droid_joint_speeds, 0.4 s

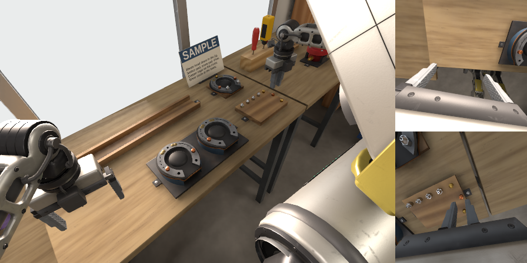R joints 88 56 -92 70 -89 87 -162, 515 -409 78, -1 0 -100, -8 -100 0, 20. L joints 98 78 -86 117 -83 100 -142, 361 343 167, 0 0 -100, -3 -100 0, 110. Torso joints 405. Base. Camera 62 246 582, 60 -35 -72, -56 -83 -6

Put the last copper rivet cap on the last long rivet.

[-0.04, -0.01, -0.01, -0.02, -0.01, -0.04, -0.01, 0.82, 0.00, 0.00, 0.00, 0.00, 0.00, 0.00, 0.00, 0.00, 0.000, 0.000, 0.000, 0.000]
